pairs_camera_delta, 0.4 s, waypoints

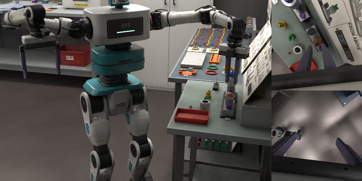R -398 -72 1612, 1 93 37, -89 17 -42, 128. L 444 -47 1758, 1 93 37, 80 21 -56, 28. Base. Camera 771, -1 -93 -37

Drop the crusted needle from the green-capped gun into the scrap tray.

R: position x=+0 y=+0 z=+0 | L: position x=+1 y=+38 z=+14 rotation rx=-0.5 ry=+0.0 rz=+0.0 | base forward=+0 left=+0 turn_left=+0.0
